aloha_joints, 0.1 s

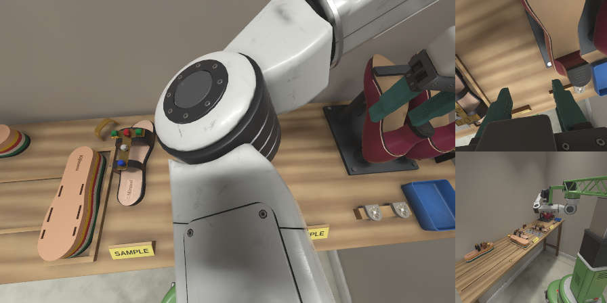R joints -58 82 66 91 -81 -114 -62, 806 125 206, 0 0 -100, 55 -83 0, 57. Torso joints 403. Base. Head 40 66. Camera 488 233 441, 31 26 -91, 64 -77 0
[-1.015, 1.424, 1.158, 1.584, -1.415, -1.984, -1.089, 0.61, 0.403, 0.000, 0.000, 0.000, 0.697, 1.152]

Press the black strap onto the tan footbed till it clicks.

[-0.845, 1.460, 1.143, 1.439, -1.390, -1.979, -1.098, 0.61, 0.403, 0.000, 0.000, 0.000, 0.697, 1.152]
